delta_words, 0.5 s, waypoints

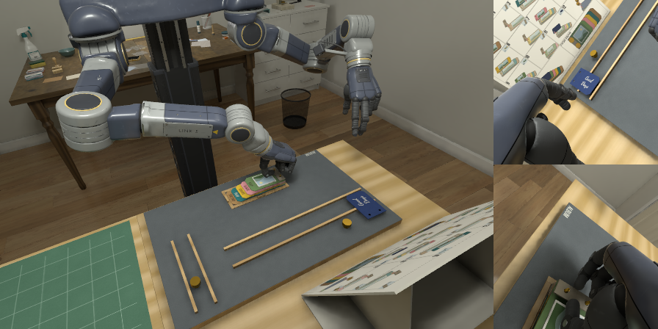R 52 529 627, -2 100 2, 90 1 43, 6, tips 18 31 107, 18 60 109, 7 45 64, -10 42 57, -22 41 52. L 262 408 696, 0 100 0, -1 0 100, 96, tips 15 11 123, 23 -105 124, 6 -98 127, -10 -40 66, -22 -39 59. Base. Camera 571, -4 61 79, 100 6 0

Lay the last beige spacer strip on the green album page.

R up 1 open 1t500499500i500501500m500500500r500500500l500500500 L left 1 down 10 near 19 cw 6 close 17t500488501i500513501m500505499r500500500l500500500 B500500500
